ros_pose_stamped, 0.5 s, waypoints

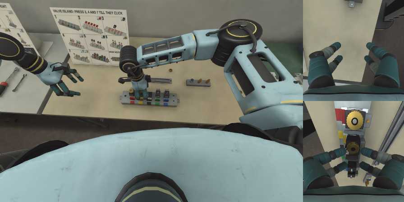R 374 10 93, -2 -16 -99, 100 -9 0, 27, tips 19 -21 109, 19 22 109, -19 21 109, -19 -22 109. L 388 322 165, 0 -22 -98, -100 2 0, 58, tips 19 37 131, 19 -37 131, -19 -36 131, -19 37 131. Base. Camera 112 -3 568, 39 -4 -92, -9 -100 0
right_pose: {position: {x: 0.3737, y: 0.0096, z: 0.0932}, orientation: {x: 0.735, y: 0.674, z: -0.060, w: 0.054}}
right_gripper: {position: 0.0265}
right_thumb: {thumb_x: 0.0186, thumb_y: -0.0212, thumb_z: 0.1094}
right_index: {index_x: 0.0186, index_y: 0.0215, index_z: 0.1091}
right_middle: {middle_x: -0.0186, middle_y: 0.0213, middle_z: 0.1090}
right_ring: {ring_x: -0.0186, ring_y: -0.0215, ring_z: 0.1090}
left_pose: {position: {x: 0.3878, y: 0.3217, z: 0.1655}, orientation: {x: 0.695, y: -0.710, z: 0.077, w: 0.077}}
left_gripper: {position: 0.0577}
left_thumb: {thumb_x: 0.0186, thumb_y: 0.0371, thumb_z: 0.1312}
left_index: {index_x: 0.0186, index_y: -0.0368, index_z: 0.1313}
left_middle: {middle_x: -0.0186, middle_y: -0.0363, middle_z: 0.1308}
left_ring: {ring_x: -0.0186, ring_y: 0.0368, ring_z: 0.1310}
base: {forward: 0.0000, left: 0.0000, turn_left: 0.000}

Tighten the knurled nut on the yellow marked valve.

right_pose: {position: {x: 0.3935, y: 0.0193, z: 0.0935}, orientation: {x: 0.282, y: 0.956, z: -0.025, w: 0.076}}
right_gripper: {position: 0.0267}
right_thumb: {thumb_x: 0.0186, thumb_y: -0.0217, thumb_z: 0.1086}
right_index: {index_x: 0.0186, index_y: 0.0214, index_z: 0.1089}
right_middle: {middle_x: -0.0186, middle_y: 0.0207, middle_z: 0.1090}
right_ring: {ring_x: -0.0186, ring_y: -0.0212, ring_z: 0.1090}
left_pose: {position: {x: 0.3878, y: 0.3217, z: 0.1654}, orientation: {x: 0.695, y: -0.710, z: 0.079, w: 0.079}}
left_gripper: {position: 0.0581}
left_thumb: {thumb_x: 0.0186, thumb_y: 0.0367, thumb_z: 0.1311}
left_index: {index_x: 0.0186, index_y: -0.0366, index_z: 0.1313}
left_middle: {middle_x: -0.0186, middle_y: -0.0362, middle_z: 0.1307}
left_ring: {ring_x: -0.0186, ring_y: 0.0371, ring_z: 0.1311}
base: {forward: -0.0002, left: 0.0001, turn_left: 0.000}
